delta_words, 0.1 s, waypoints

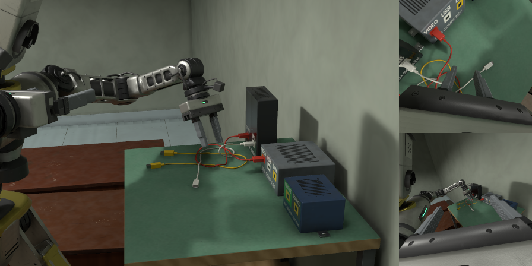R -241 231 813, 42 7 90, 90 -8 -42, 110. L 23 507 1295, 27 89 -37, -81 0 -58, 40. Base. Camera 1462, -1 35 94, 100 2 0

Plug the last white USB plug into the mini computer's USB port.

R right 0 L left 33 down 16 near 45 tipaway 3 cw 29 tipleft 1 B500500500
